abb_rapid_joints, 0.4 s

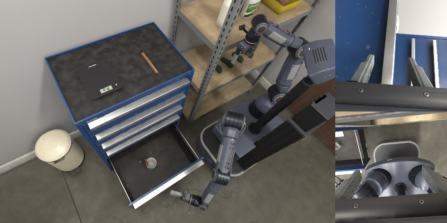R joints -50 25 12 59 -16 114 58, 305 40 997, 0 0 -100, 0 -100 0, 110. L joints 130 101 20 38 81 86 115, -64 676 335, 76 64 -4, 4 1 100, 60. Torso joints 219. Camera -128 889 1795, 38 -32 -87, -53 -84 8
T_ROB_R: MoveAbsJ [-50.1,25.3,12.0,58.8,-15.7,113.7,57.7], vmax, fine, tool0;
T_ROB_R: g_MoveTo 110.0;
T_ROB_L: MoveAbsJ [129.7,100.6,19.7,38.4,81.1,86.4,114.9], vmax, fine, tool0;
T_ROB_L: g_MoveTo 60.3;
Set_torso [218.8];

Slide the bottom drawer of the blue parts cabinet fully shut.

T_ROB_R: MoveAbsJ [-50.1,25.3,12.0,58.7,-15.7,113.7,57.7], vmax, fine, tool0;
T_ROB_L: MoveAbsJ [129.5,103.3,18.8,35.9,82.2,89.8,115.8], vmax, fine, tool0;
